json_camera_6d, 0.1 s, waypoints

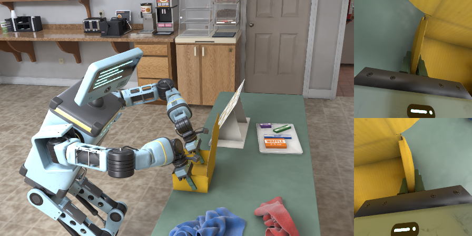R 78 305 1599, 46 85 25, -23 39 -89, 9. L 128 210 1801, 46 84 27, -23 41 -88, 12. Base. Camera 952, -5 -91 -40
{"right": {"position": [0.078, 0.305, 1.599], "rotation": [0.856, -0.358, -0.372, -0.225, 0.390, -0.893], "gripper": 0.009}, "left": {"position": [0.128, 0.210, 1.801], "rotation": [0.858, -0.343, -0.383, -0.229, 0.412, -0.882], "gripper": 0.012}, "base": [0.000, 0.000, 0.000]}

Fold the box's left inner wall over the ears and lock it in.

{"right": {"position": [0.079, 0.308, 1.602], "rotation": [0.857, -0.372, -0.356, -0.208, 0.383, -0.900], "gripper": 0.006}, "left": {"position": [0.133, 0.223, 1.811], "rotation": [0.845, -0.339, -0.413, -0.214, 0.494, -0.843], "gripper": 0.010}, "base": [0.000, 0.000, 0.000]}
